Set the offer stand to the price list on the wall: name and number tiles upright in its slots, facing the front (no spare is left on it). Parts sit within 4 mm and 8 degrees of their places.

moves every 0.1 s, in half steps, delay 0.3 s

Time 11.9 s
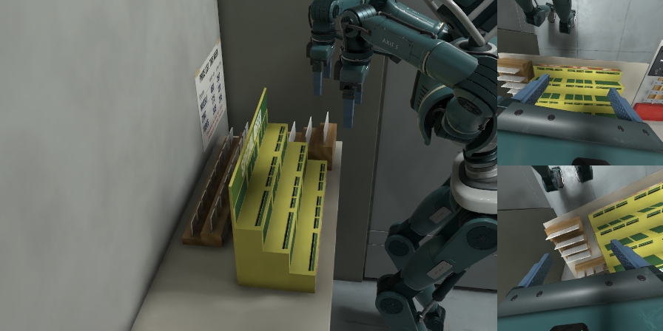C533 R548654586500600500467500406110e592611646 L556638512500600500465501406110e600595452

hold
R500496500 L500496500
R500484500e500484500 L500482500e500484500
R500466500e500466500 L500466500e500466500
R500454500e500456500 L500456500e500456500
R500448500e501454498 L500448500e501454502
R500454500e499456498 L500454500e501456502
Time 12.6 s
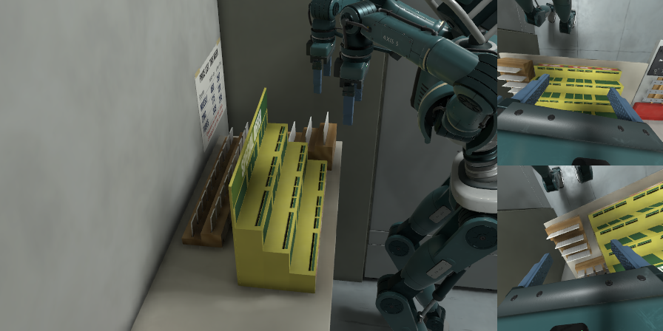C533 R548649586500600500466500406110e592608646 L556633512500600500465501406110e600591452

R500456500e500458500 L500458500e501458502
R500460500e500460500 L500460500e500460500
R500462500e500460500 L500460500e500460500
R500464500e500462500 L500464500e500460500
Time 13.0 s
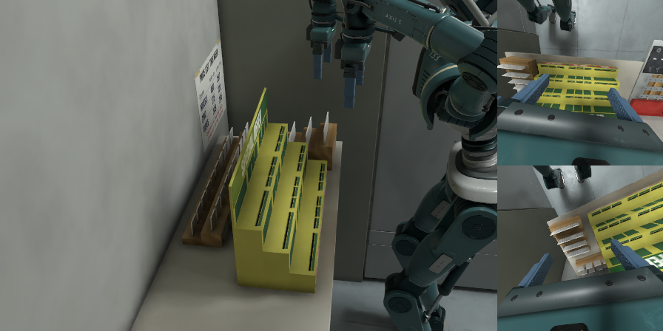C533 R548639586500600500466500406110e592598646 L557623512500600500465500406110e601581453

R500470500e499464502 L500472500e499464496
Re499478502 L500484500e497478497
R500498500 L500496500
hold
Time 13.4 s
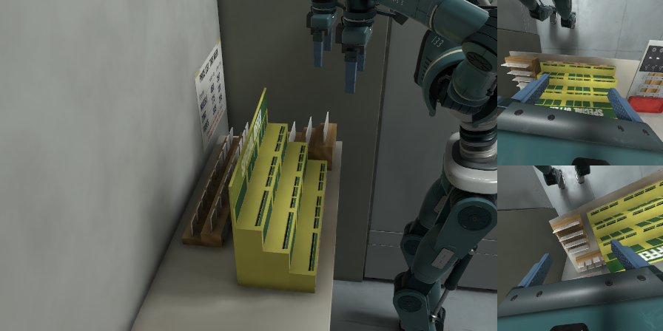C533 R548631586500600500467500406110e592589646 L557615512500600500465501406110e600573453

hold
hold
hold
B501502500
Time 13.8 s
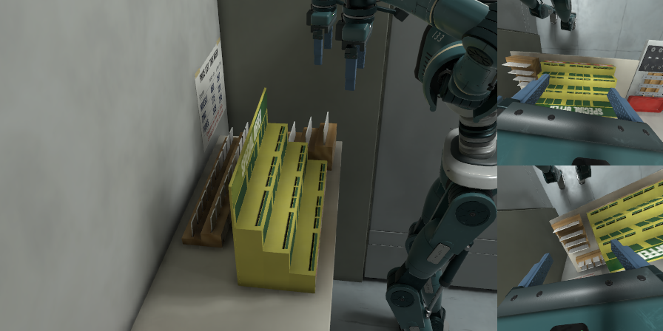C533 R548631586500600500466500406110e592588646 L557615512500600500465501406110e600572452

B505506501
B509512503
B512517504
B516522504
B519526505
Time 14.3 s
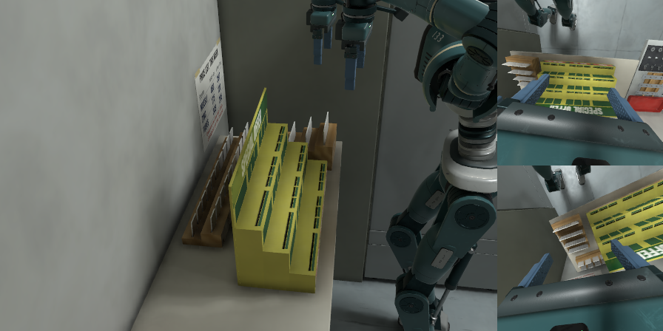C533 R546630585499600500467500406110e589588644 L555614511500600500466500406110e598572450

B521529506
B523532507
B525534507
B525535507
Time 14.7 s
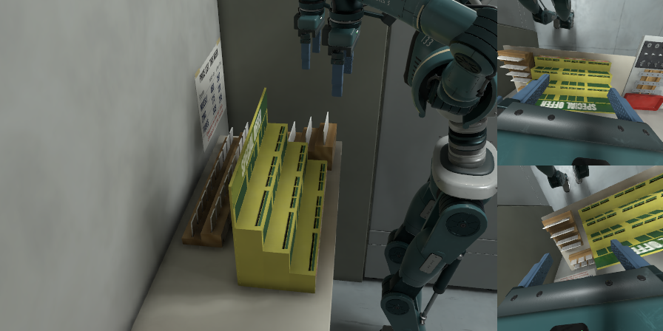C533 R535630576499600500468500405110e577588636 L545614502500600500467500406110e588572442

B525536507
B525536507
B525534507
B524532506
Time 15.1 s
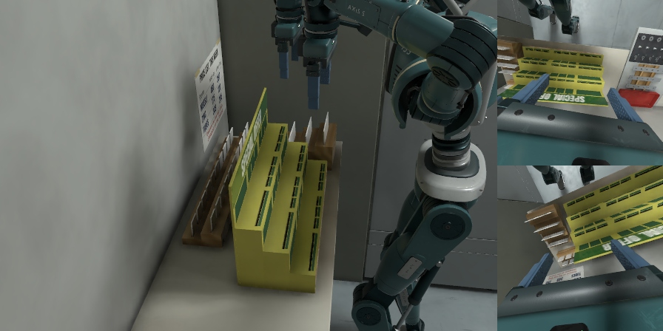C533 R519631563500600500470500405110e559588623 L531615489500600500469500405110e575572430

B521529506
B518526505
B516522505
B513518504
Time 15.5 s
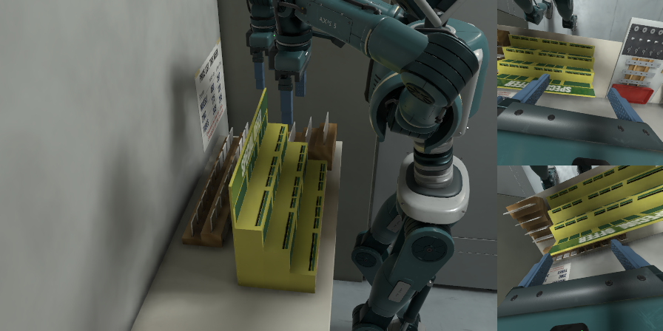C533 R504631550500600500472500404110e543588611 L517615476500600500471501404110e563572418

B509512502
B505507501
hold
hold
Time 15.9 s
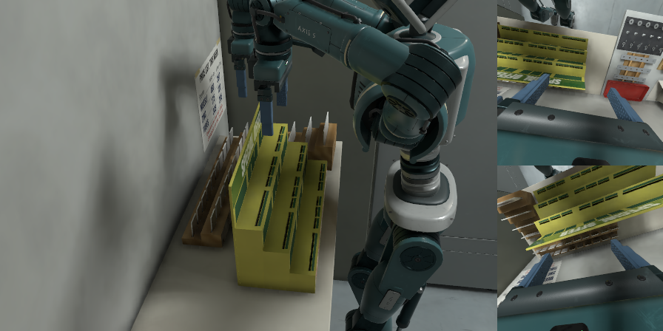C533 R494631541500600500473500404110e534588604 L509615468501600501472501404110e556572412

hold
hold
hold
hold
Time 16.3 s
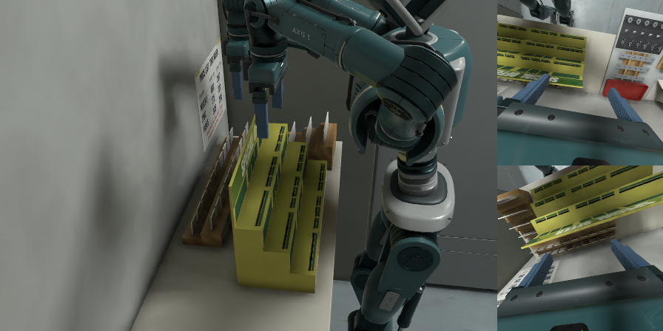C533 R494630541500600500474500404110e534588604 L508614467500600500472501404110e556572411

L499500498
L499500496502500499500
L500500492504502501500e508508491
L498500486505502503500e513512488
L499502482507502502500e513516486
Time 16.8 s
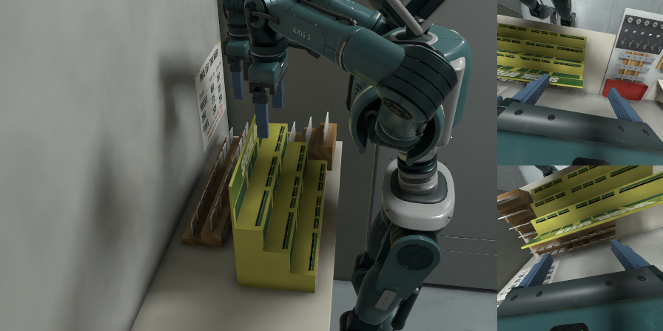C533 R494631541500600500474500404110e534588604 L508614467500600501472501404110e556572411

L498502480509504502500e513520482
L498504478511504501500e513526480
L497506476511506501500e514530477
L497508476513508502500e514534477
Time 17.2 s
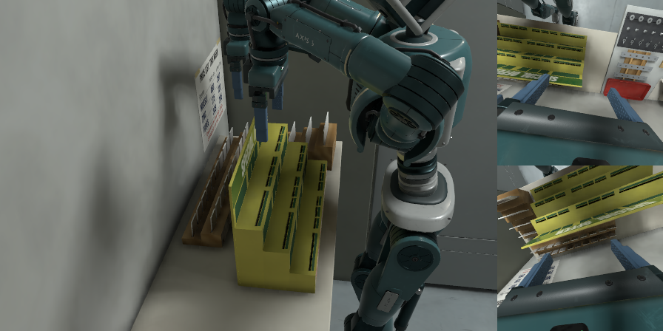C533 R494630541500600500474500404110e534588604 L508615464499600506471505404110e559576407

L497512476515510502500e516540475
L495516476516512504500e512544476
L494518479516514504500e507548475
L495520483518516503500e504552476
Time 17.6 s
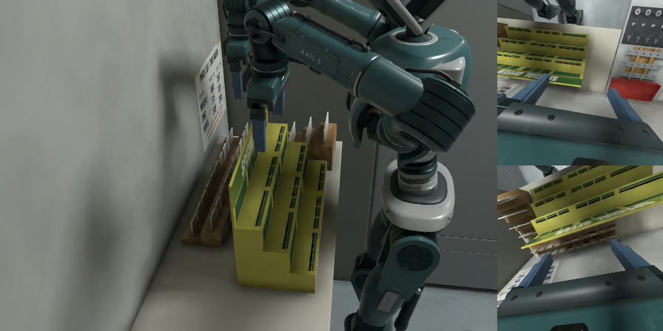C533 R494631541500600500474500404110e534588604 L507616459498599516466514407110e562584402

L494522487518520505500e500554479
L492524494518524505500e493556481
L490528501516526506500e485558484
L488528508517528508500e478558488
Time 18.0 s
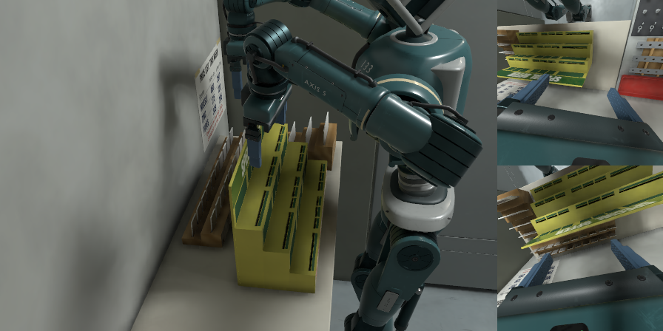C533 R494630541500600500474500404110e534588604 L506620455498596529454525415110e563596396

L488528516517532508500e473556491
L488526524515536510500e467554495
L486524531513538511500e458548500
L485522535510540512500e451540504
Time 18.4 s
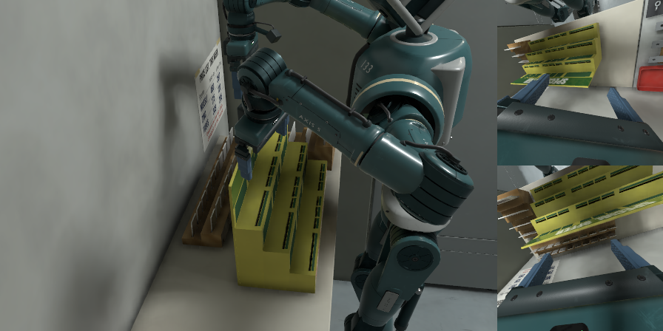C533 R494630541500600500474500404110e534588604 L503626455501591542436533431110e559608393

L487520541508544514500e448530509
L488516545506544515500
L489512547504544515500
Re499500498 L491510546503544516500e445506520
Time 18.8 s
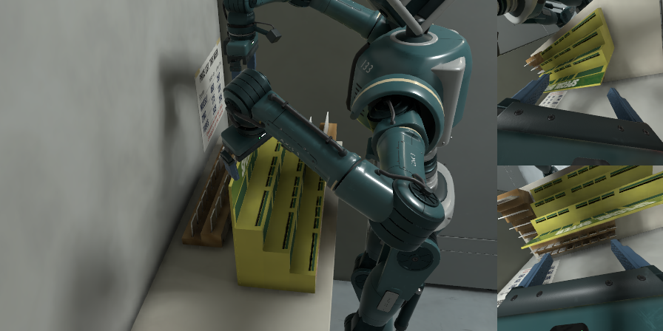C533 R494631541500600500473500404110e534588604 L500631463507587550416532457110e549617394

L491508546499544517500e448496523
Re501500502 L493504548495548520500e445482526
L494504543493544519500e453476526
L494502535490540517500e458470527
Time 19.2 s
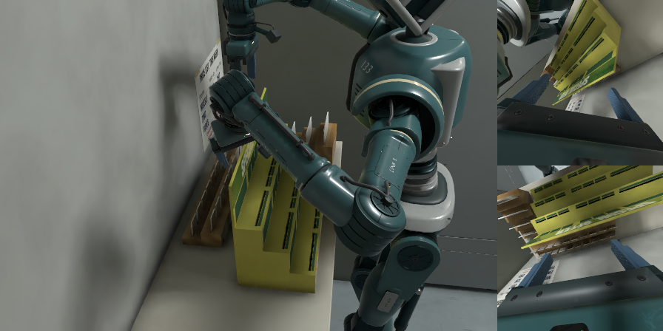C533 R494630541500600500474500404110e534588604 L498634472514586549403522487110e537619399

L494500529488538516500e460466528
L495500524486536517500e468462526
L495500520486534517500e478458523
L494498514486530517500e483458521
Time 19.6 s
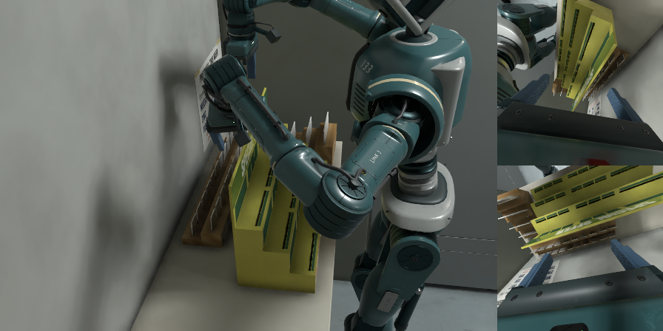C533 R494630541500600500473500404110e534588604 L497634481516591537403509520110e527613405

L492496509485526515500e488454522
L493494504485524513500e493456519
L492494500485522513500e495460518
L493494498484518511500e499460517
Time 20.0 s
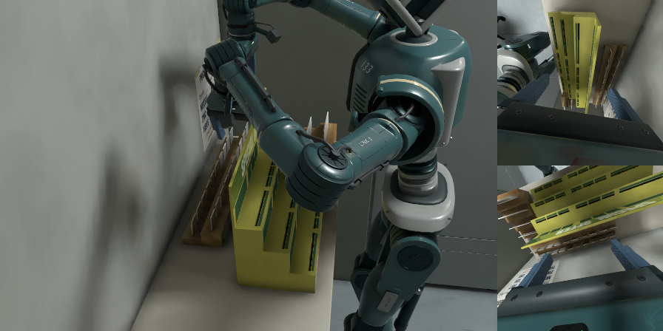C533 R494630541500600500474500404110e534588604 L495634485512597523410501544110e522603410

L493494496486516510500e502464514
L492494494488514510500e503470512
L494494493490510507500e505472511
L496494493489508505500e505476509
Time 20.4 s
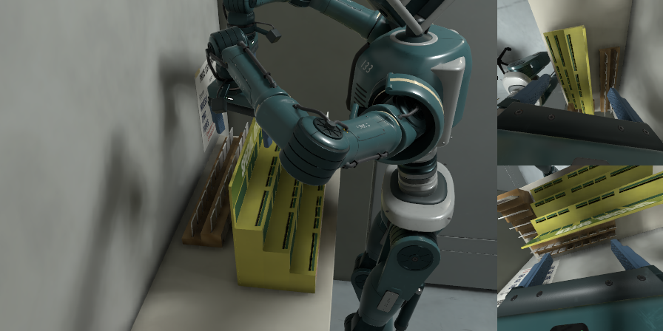C533 R494631541500600500474500404110e534588604 L494633485506599510418499557110e522594413

L496494495491506505500e504482507
L497496497495504504500
L498498499
L498500499500502500500
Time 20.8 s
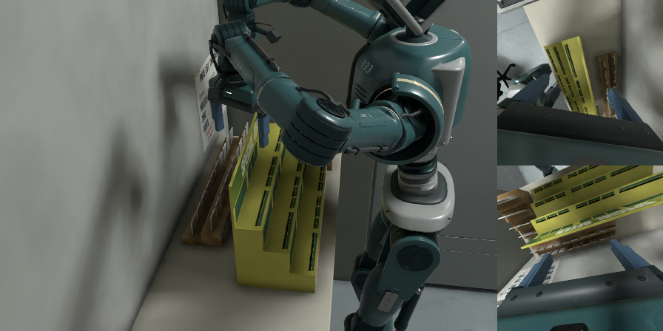C533 R494631541500600500473500404110e534588604 L492632484501600502423500563110e523589415

hold
L500500500
hold
hold
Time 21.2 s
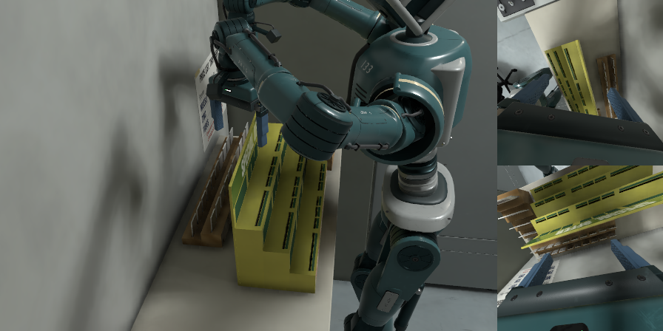C533 R494630541500600500473500404110e534588604 L492631483500600500424500565110e523589416

hold
R500504521 L495506512500512500460
R501508548 L490516530498526501460e484486523
R500512579 L481530557498542501460e467482543
R500514600 L471540581500556500460e449486563
R499516613 L466552597501560502460e440494580
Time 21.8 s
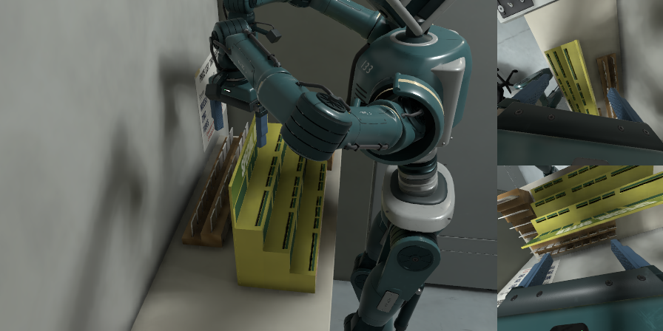C533 R494631543499600500473500404110e535589608 L491632485500600500428500570104e521588418

R499518619499500498500 L466560606501560502460e437504591
R502518622 L473564608500558500460e440512596
R502516622 L479568608502556499460e447518598
R500518623 L485572606502552501465e454526599
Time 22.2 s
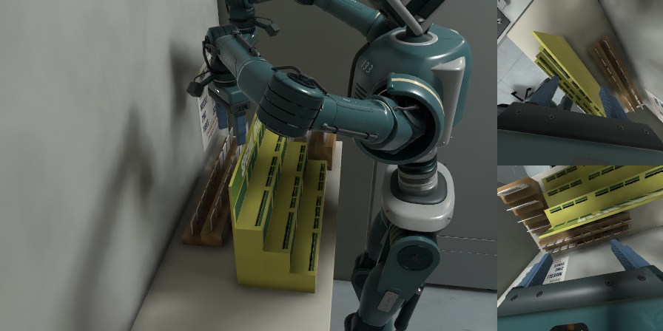C533 R493634566499600500473500404110e543594625 L485642503500600499462501593068e508586435

R499518619 L489574605501548502500e460536599
R500516616 L493578604501548502500e467544601
R501516610 L494580602502548501500e475548601
R500514587 L495580599502548501500e484552596
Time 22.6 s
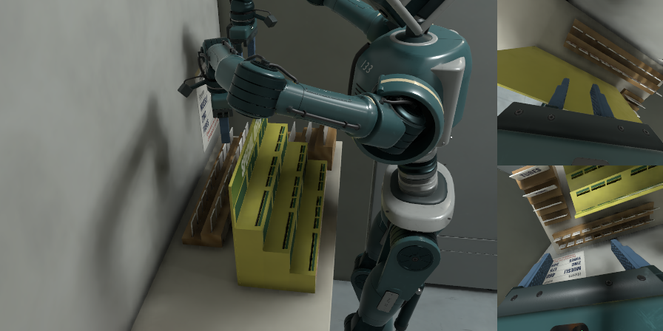C533 R493638593500600500474500404110e554599639 L481657526501600499503501600032e498592458

R499508563 L495580597501550502500e491560600
R499504534 L493582592501550502500e500564594
L492580579500546500500e508564585
L492568552500532500500e510552562
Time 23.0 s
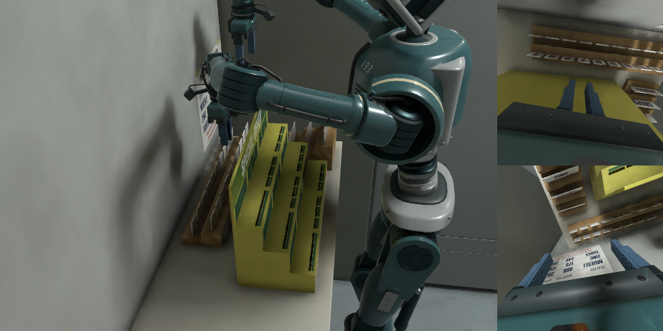C533 R493641615500600500474500404110e562603645 L480675549500600500539500592019e494604480

L493552527502516501500
L495530512502506501500
L495512506
hold
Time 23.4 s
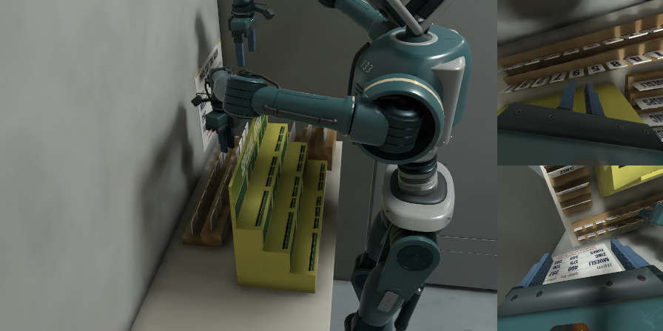C533 R493642618500600500473500404110e562603645 L478691564501600499564500577019e495616494

hold
L500500500
hold
hold
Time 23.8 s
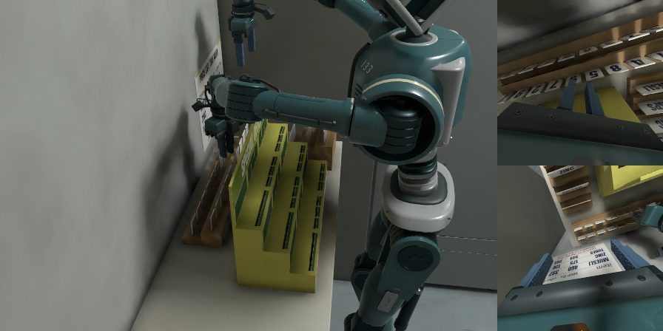C533 R493642618500600500473500404110e562603645 L478694565500600500565500576019e495617495

L501496502500490500500
L503494503500476500500
L504500507500458500500
L505508509500446500500
L505510511500438500500e506496515
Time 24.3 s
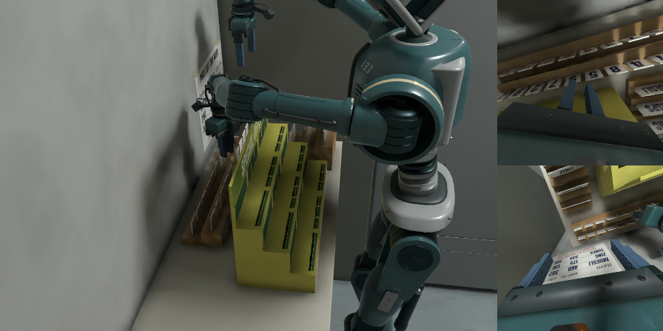C533 R493642618500600500473500404110e562603645 L478693565500600500558500581019e495617495

L505510511501434502500
L505510511501434502500
L505512511500434500500
L505512511500432500500e507502517
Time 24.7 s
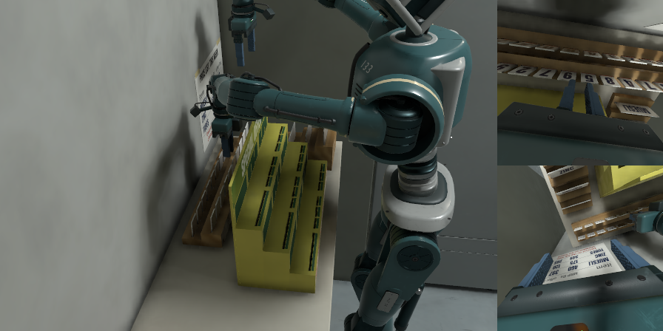C533 R493642618500600500473500404110e562603645 L479695567500600500516500599019e496616498

L505512511500432500500e507500519
L505510511500434500500e508498514
L505510511502440499500
L504512507502454499500
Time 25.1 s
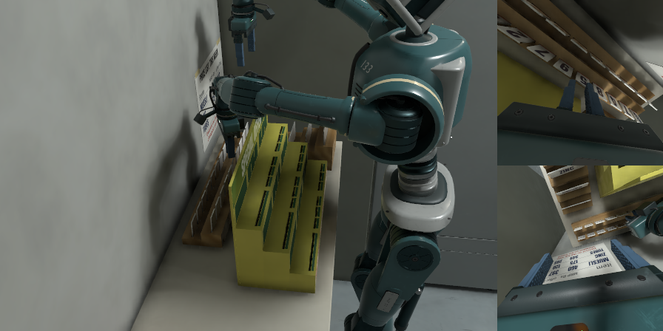C533 R493642618500600500473500404110e562603645 L480698570500600500465500594019e498617502

L504514505500470500500
L501510504500484500500
L501504502500492500500
hold
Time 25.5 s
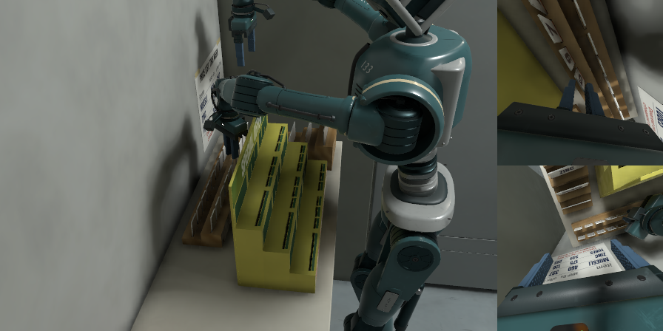C533 R493642618500600500473500404110e562603645 L481700572500600500434500575019e499618504

hold
hold
L500504500500478500500
L500506500500456500500
L502508501500444500500e504496507
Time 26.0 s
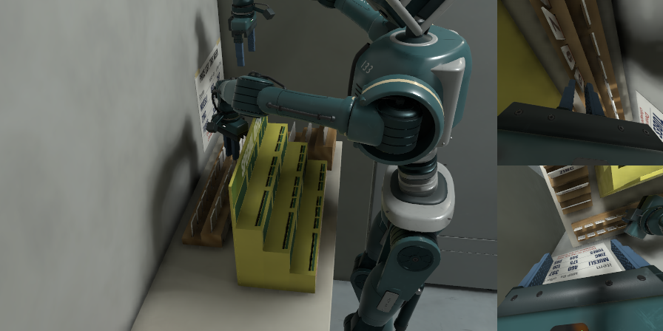C533 R493642618500600500473500404110e562603645 L481701572500600500432500573019e499619504

L502508501500440500500e505494509
L501512502502442499500e503498503
L500516500502450499500
R500500500 L500520500500470500500
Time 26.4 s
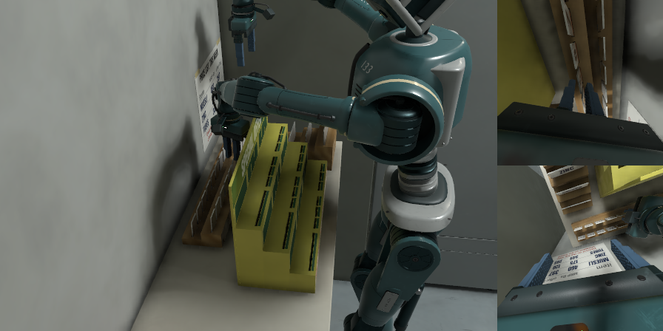C533 R493642618500600500473500404110e562603645 L481702572500600500411500546019e500619505

L500520500e500518500
L500514500e498518499
Re498502501 L499508498500500500481e496514495
Le498508492
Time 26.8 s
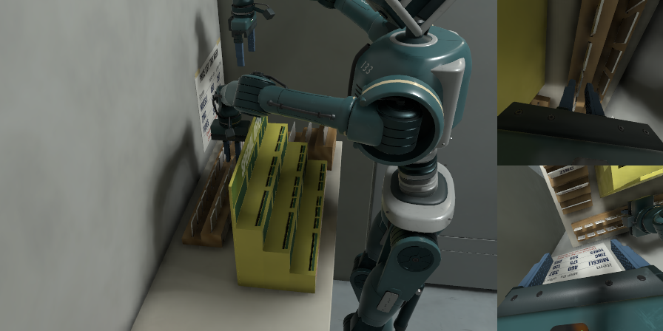C533 R493642618500600500473500404110e562603645 L481706572500600500402500518019e500621506

hold
hold
hold
hold
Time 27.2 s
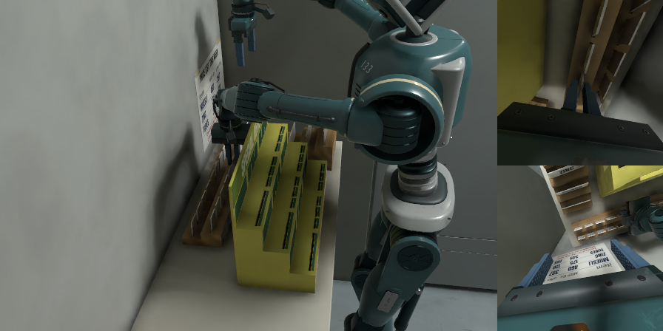C533 R493642618500600500473500404110e562604645 L481708572500600501402500517003e499623505

L502496501
L502482501
L502464501500502500500
L502444499500518500500
L500428500500534500500
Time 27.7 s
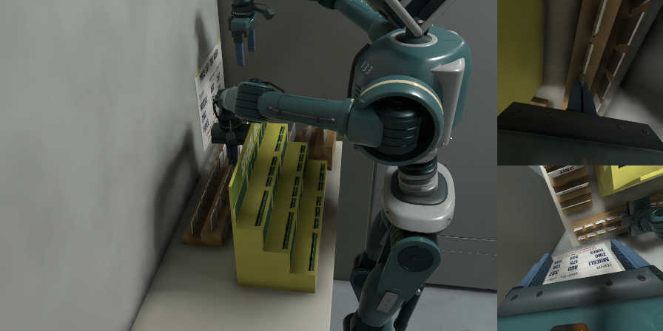C533 R493642618500600500473500404110e562604645 L481707572500600500402500518002e499622505

L496412501500552500500e497452490
L496398501498564499500e502446487
L501388502498568501500e503448489
L507388502500570500500e505450488
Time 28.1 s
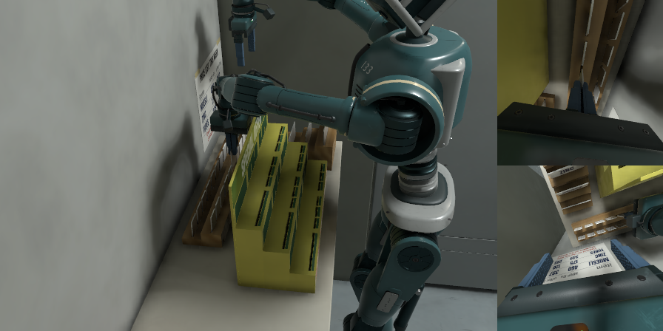C533 R493642618500600500473500404110e562603645 L482694572500600501407499536002e498613502

L513388501500570500500e506452492
L519386501498570501500e512448492
L527390500498570499500e515452494
L532396501499570498500e516456497
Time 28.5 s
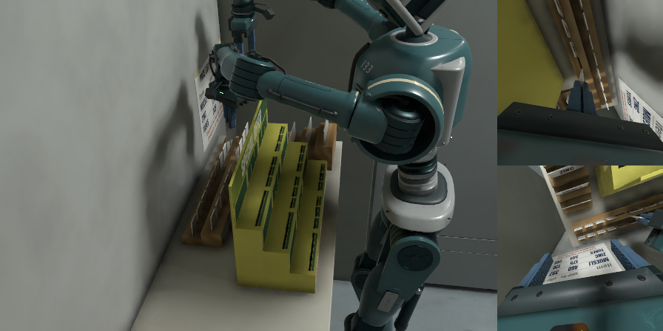C533 R493642618500600500473500404110e562603645 L482669573500600501437499578002e499602499

L537402500500570500500
L545414497500570500500
L558436494498570501500
L573458492498570499500e508476491
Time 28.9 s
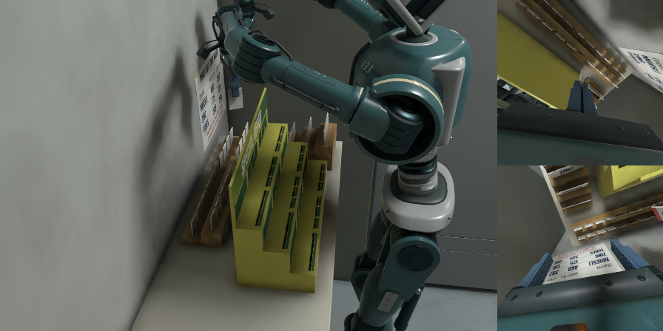C533 R493642618500600500473500404110e562604645 L488645573500600500486500599002e503592498

L580484489496570499500e504484493
L582506489496568499500e499498498
L578536490496568499500e495514504
L573566492493568498500e490528509
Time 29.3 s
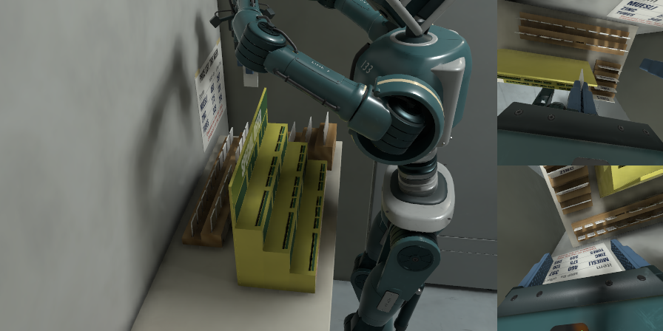C533 R493642618500600500473500404110e562603645 L503632571500600499540501592002e504587496

L565590494493570496500e487544518
L557606496494570495500e488552522
L549612498494568495500e491556527
L540610501495568497500
